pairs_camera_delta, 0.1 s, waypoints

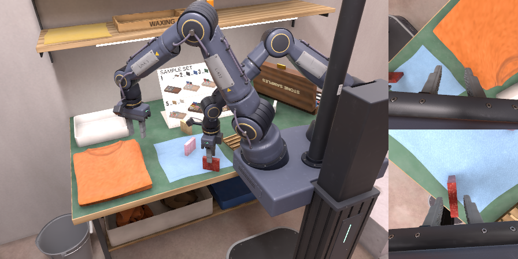R 68 108 1154, 4 84 54, 32 -53 79, 36. L -210 14 1058, 3 84 55, -91 -20 36, 40. Base. Camera 1614, -4 -84 -55

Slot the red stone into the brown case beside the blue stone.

R: position x=+0 y=+13 z=+9 rotation rx=+0.0 ry=-0.8 rz=-0.4 | L: position x=+1 y=+0 z=+0 rotation rx=-0.1 ry=+0.0 rz=-0.4 | base forward=+0 left=-1 turn_left=+0.0
